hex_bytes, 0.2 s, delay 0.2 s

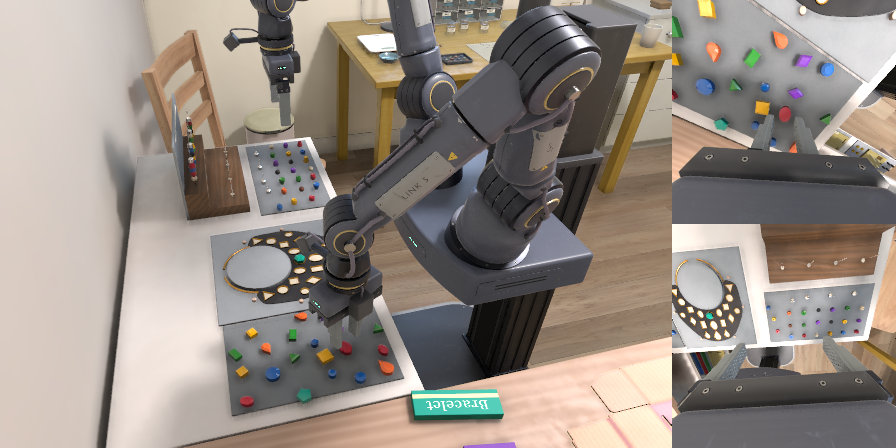R -117 463 1012, 0 100 0, -26 0 97, 110. L 17 651 555, 0 100 0, 77 0 64, 29. Camera 1497, 0 61 79, 100 0 0

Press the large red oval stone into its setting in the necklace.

800801800800800800000806804862800800800BCE
